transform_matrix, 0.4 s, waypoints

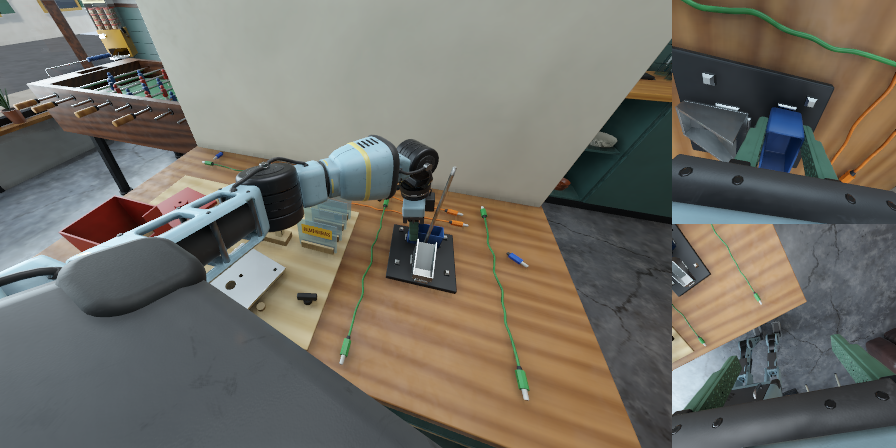R 378 -280 405, -1 1 -100, 0 -100 -1, 110. L 645 105 47, 6 -20 -98, 96 28 0, 39. Base. Head 32 45. Camera 153 43 522, 60 37 -71, 53 -85 0
right matrix: 1.000 0.003 -0.009 0.378 0.003 -1.000 0.006 -0.280 -0.009 -0.006 -1.000 0.405; gripper: 0.110
left matrix: -0.275 0.960 0.055 0.645 0.939 0.281 -0.200 0.105 -0.208 -0.003 -0.978 0.047; gripper: 0.039
base: 0.000 0.000 0.000
head: 0.560 0.789

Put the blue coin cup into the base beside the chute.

right matrix: 1.000 0.003 -0.009 0.378 0.003 -1.000 0.006 -0.281 -0.009 -0.006 -1.000 0.406
left matrix: -0.276 0.960 0.053 0.645 0.938 0.281 -0.200 0.105 -0.207 -0.005 -0.978 0.042; gripper: 0.001
